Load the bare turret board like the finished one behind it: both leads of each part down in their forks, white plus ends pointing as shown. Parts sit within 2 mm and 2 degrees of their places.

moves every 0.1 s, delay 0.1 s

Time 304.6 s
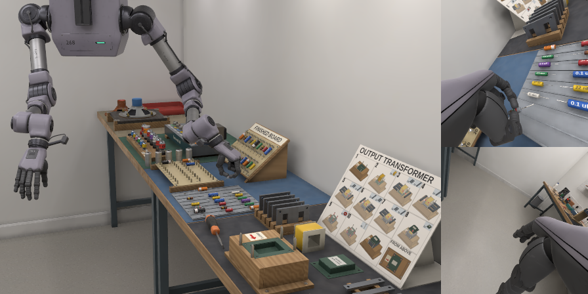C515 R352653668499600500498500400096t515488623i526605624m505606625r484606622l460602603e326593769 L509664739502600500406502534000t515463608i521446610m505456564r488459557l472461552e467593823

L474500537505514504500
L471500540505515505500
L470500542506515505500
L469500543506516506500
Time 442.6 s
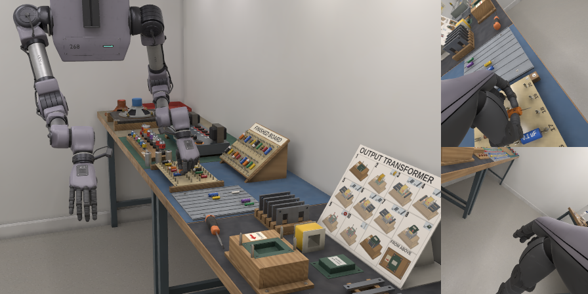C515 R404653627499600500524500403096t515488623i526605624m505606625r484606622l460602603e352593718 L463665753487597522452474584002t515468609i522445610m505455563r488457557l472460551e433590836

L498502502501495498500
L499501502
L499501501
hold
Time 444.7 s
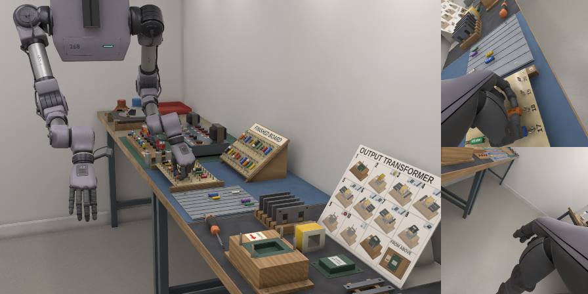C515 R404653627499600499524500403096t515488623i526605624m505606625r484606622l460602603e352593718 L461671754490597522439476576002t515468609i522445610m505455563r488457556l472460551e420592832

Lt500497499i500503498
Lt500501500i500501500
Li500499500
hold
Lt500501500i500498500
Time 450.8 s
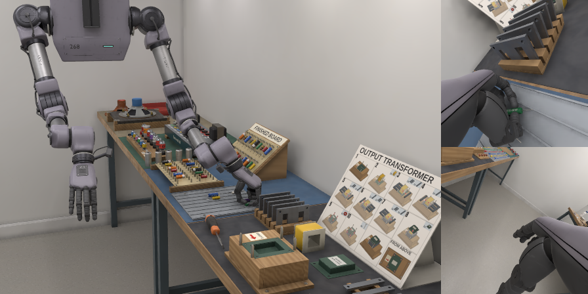C515 R404653627499600499524500403096t515488623i526605624m505606625r484606622l460602603e352593718 L527676696497600501403497524000t515465608i522445609m505456574r489460566l473462559e461601766

Lt501496499i500503498m500500497r500500497l500500497
L500497500t501496499i500504498m500500497r500500497
L500494500m500500497l500500498
L501489500t500496498m500500497r500500497l500500498
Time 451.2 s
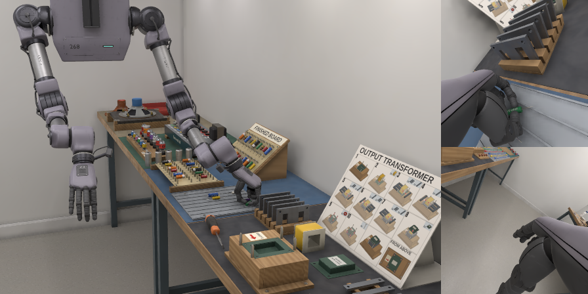C515 R404653627499600499524500403096t515488623i526605624m505606625r484606622l460602603e352593718 L527676696497600501403497524000t516464608i522445609m505456570r489460562l473462556e461601767

L500484500i499505497m500500497r500500497l500500498
L498480502500501500500t500495498m500500497l500499498
L494478505501502501500m500500497r500499497l500499498
L487481512502504501500m500500497l500499498
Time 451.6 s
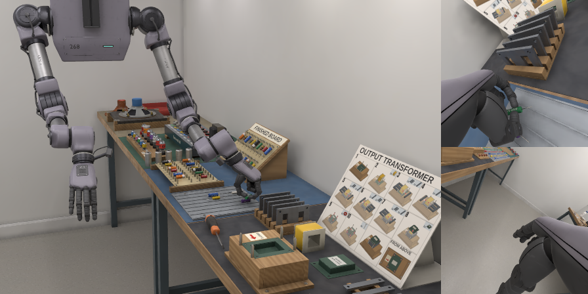C515 R404653627499600500524500403096t515488623i526605624m505606625r484606622l460602603e352593718 L526669697497600501403497525000t515464608i522445609m505456566r489460559l473462553e461601770

L479488517502507501500i500506497l500499498
L471495524503509502500t501494498m500499498r500499499
L467499527503511503500l500499499
L464500530503512503500r500499499l500499499
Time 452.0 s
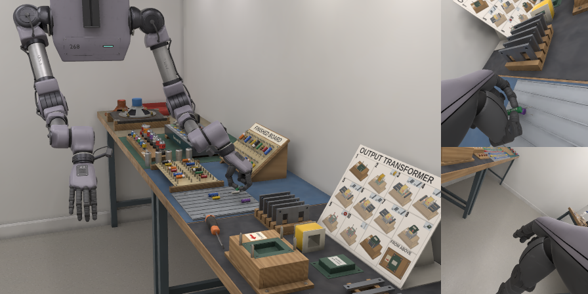C515 R404653627499600500524500403096t515488623i526605624m505606625r484606622l460602603e352593718 L518664703496600504406495533000t515464608i522445609m505456563r488458557l472461551e459603782

L461501533503513503500i499507496
L460501534503513503500
L459500534503513504500
L458500534504514504500
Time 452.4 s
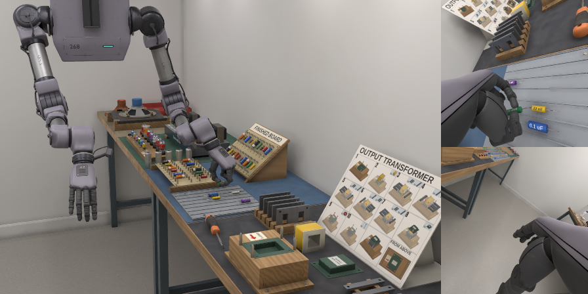C515 R404653627499600500524500403096t515488623i526605624m505606625r484606622l460602603e352593718 L500664718494599510415489551000t515464608i522445610m505455563r488457556l472460551e452604799

L459501534504513504500
L459501534503513505500
L459500534503513505500
L462500531503513505500
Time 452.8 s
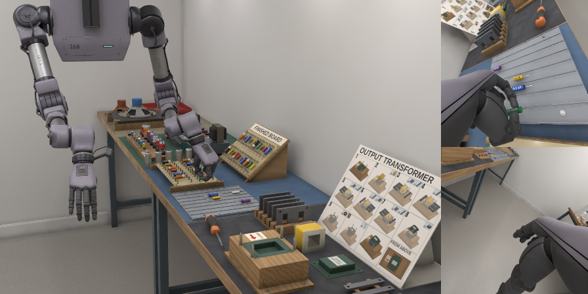C515 R404653627499600500524500403096t515488623i526605624m505606625r484606622l460602603e352593718 L483664732491598516427482566000t515464608i522445610m505455563r488457556l472460550e442601815

L466501528502511504500
L472503523502509504500
L477504519502507503500
L484505513501506503500
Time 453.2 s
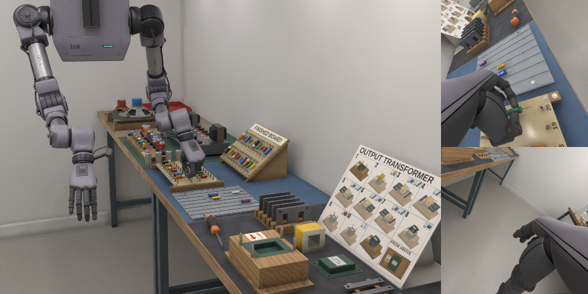C515 R404653627499600500524500403096t515488623i526605624m505606625r484606622l460602603e352593718 L469665743488597521438476575000t515464608i522445610m505455563r488457556l472460550e432597826

L490505509501504502500
L495504505
hold
hold
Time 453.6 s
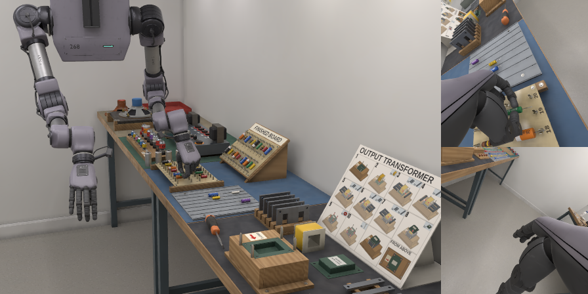C515 R404653627499600500524500403096t515488623i526605624m505606625r484606622l460602603e352593718 L465666746487597523442474578000t515464608i522445610m505455563r488457556l472460550e428595828

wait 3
L499501501500499500500
L497503503500498499500
L495504504500497499500
L495504504500497499500
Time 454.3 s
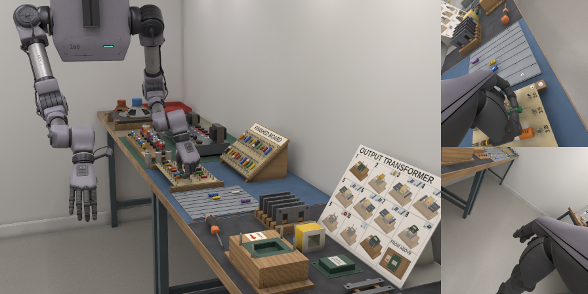C515 R404653627499600499524500403096t515488623i526605624m505606625r484606622l460602603e352593718 L465667747488597523441474577000t515464608i522445610m505455563r488457556l472460550e427595828

L498504502501498499500
L500504501
L500504500
L500504500
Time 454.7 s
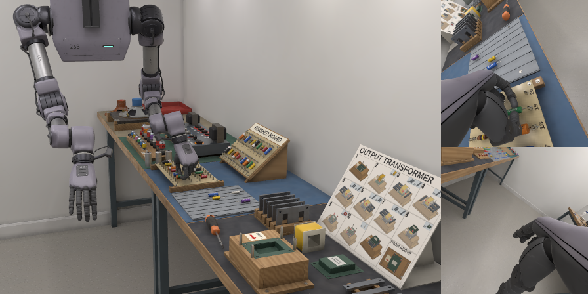C515 R404653627499600499524500403096t515488623i526605624m505606625r484606622l460602603e352593718 L464669748488597523439474575000t515464608i522445610m505455563r488457556l472460550e424595828

L500504500
L500504500
L500504500
L500503500
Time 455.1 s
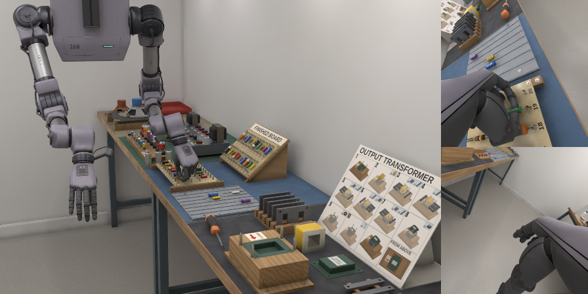C515 R404653627499600499524500403096t515488623i526605624m505606625r484606622l460602603e352593718 L464670748488597523439475575000t515464608i522445609m505455563r488457556l472460550e424595828

hold
hold
Lt502496498i500505497
Lt501499499i500502499
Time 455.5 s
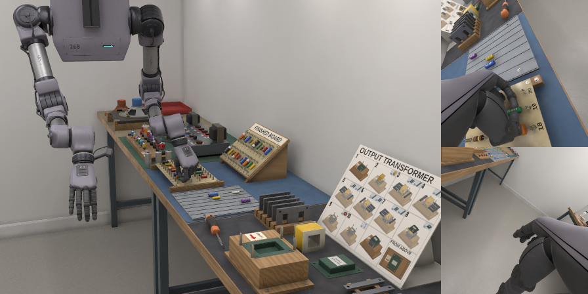C515 R404653627499600499524500403096t515488623i526605624m505606625r484606622l460602603e352593718 L464671748488597523439475575000t515464608i522446609m505455563r488457556l472460550e424595827

Lt500501500i500499500
hold
Lt500501500i500498500
Lt500501500
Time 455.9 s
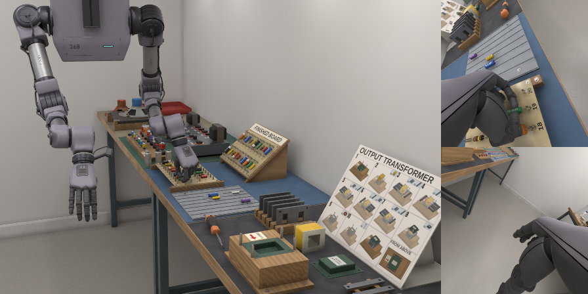C515 R404653627499600500524500403096t515488623i526605624m505606625r484606622l460602603e352593718 L464671748488597523439475575000t515465608i522445609m505455563r488457556l472460550e424595827

Lt500503500i501496500
hold
Lt500501500i501496500
Li500496501
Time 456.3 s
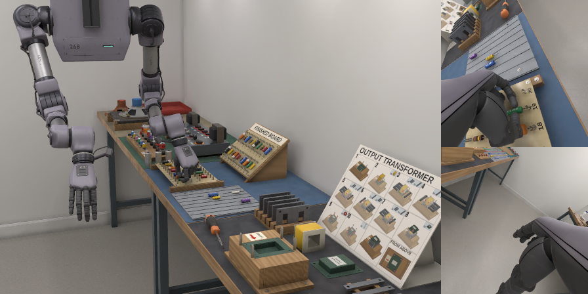C515 R404653627499600499524500403096t515488623i526605624m505606625r484606622l460602603e352593718 L464671748488597523439475575003t515467608i522443609m505455563r488457556l472460550e424595827

hold
L500497500
L500491500
L501484499500499500500m500501503r500501502l500501502
L504480497499498499500i500501500m500501507r500501505l501502505
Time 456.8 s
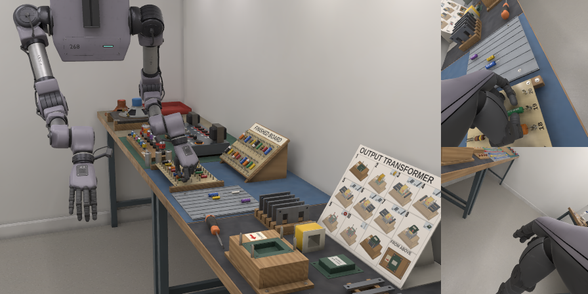C515 R404653627499600499524500403096t515488623i526605624m505606625r484606622l460602603e352593718 L464670748488597523439475575005t515467608i522439610m505455563r488457556l472460550e424595828

L511485491498495497500m500502507r500501506l501503506
L518492485496491495500m500501507r500501506l500502505
L524497480495487494500m500500505r500501505l500500504
L528499478494485494500r500501504
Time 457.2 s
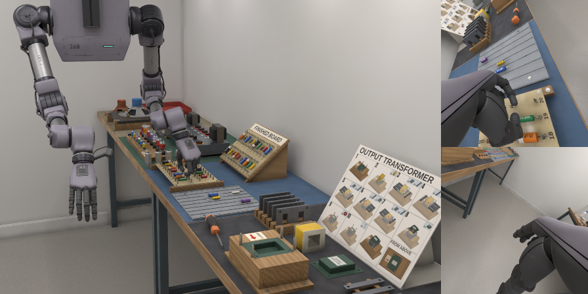C515 R404653627499600500524500403096t515488623i526605624m505606625r484606622l460602603e352593718 L468663745490598519433479571003t515467608i522440610m505457570r489459562l473463556e426596827

L530500476493485493500
L531500475493484493500m500500501l500500501
L530500475493484494500
L529500476493484494500
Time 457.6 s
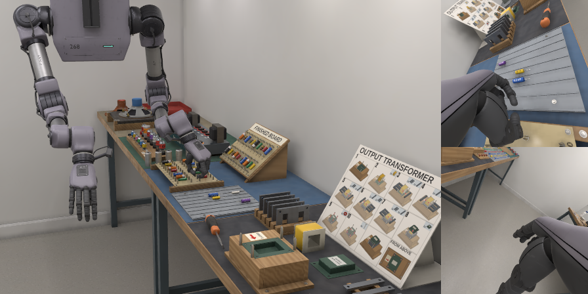C515 R404653627499600499524500403096t515488623i526605624m505606625r484606622l460602603e352593718 L480663735496600509417492556004t515467608i522440610m505457574r489460566l473462559e433600820

L527502478493486495500
L521504482494488496500
L517506487496492497500
L511506491498495498500
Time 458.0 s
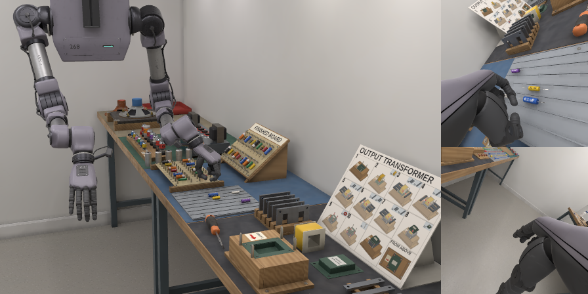C515 R404653627499600499524500403096t515488623i526605624m505606625r484606622l460602603e352593718 L492664725502600499407502538004t515467608i522440610m505457574r489460566l473462559e438603811

L506504496
L501502499499499500500
hold
hold
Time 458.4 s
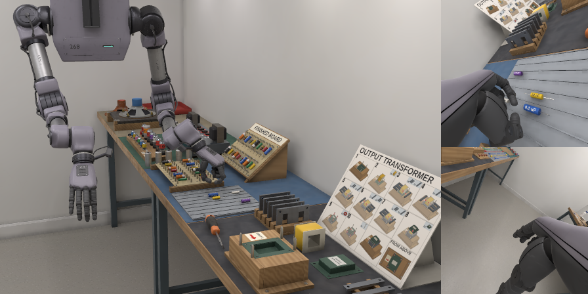C515 R404653627499600499524500403096t515488623i526605624m505606625r484606622l460602603e352593718 L495666723504600497406504533004t515467608i522440610m505457574r489460566l473462559e440604808

L500502497501500500500t500502500i500498500
L501505494501500501500t500506500i500495500
L501509490501501502500t500506500i500494500
L501511488502501502500
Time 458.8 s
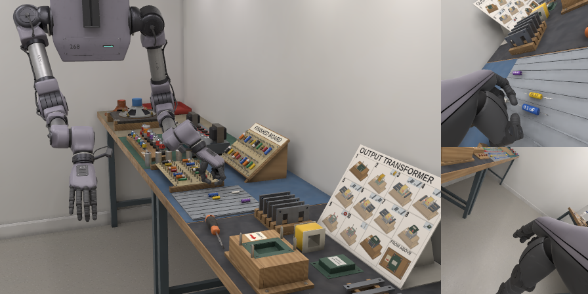C515 R404653627499600499524500403096t515488623i526605624m505606625r484606622l460602603e352593718 L495667722503600498406503533007t515469608i522438610m505457574r489460566l473462559e439604806

L501513489502500502500
L501513492
L500512497
L500510499
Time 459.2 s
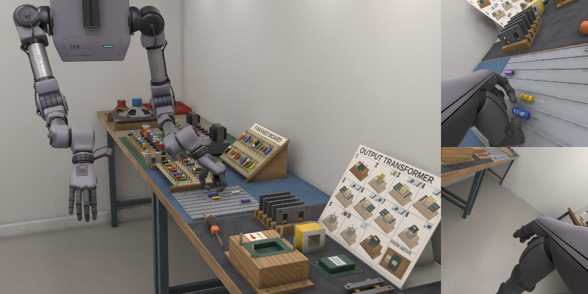C515 R404653627499600499524500403096t515488623i526605624m505606625r484606622l460602603e352593718 L495671718500600500406500534013t515473608i523434610m505457574r489460566l473462559e440606800

L500508500
L500507500
hold
hold
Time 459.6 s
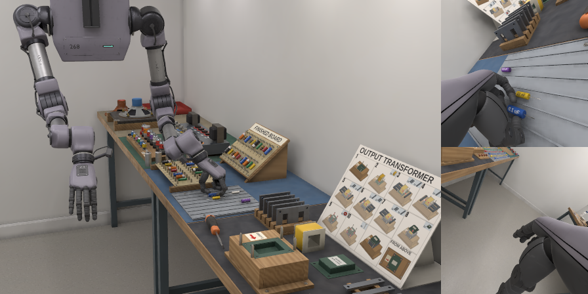C515 R404653627499600499524500403096t515488623i526605624m505606625r484606622l460602603e352593718 L495676718500600500406500534013t515473608i523434610m505457574r489460566l473462559e440606799

hold
Lt501498500i500502500
Lt500495500i499505500
Lt500495500
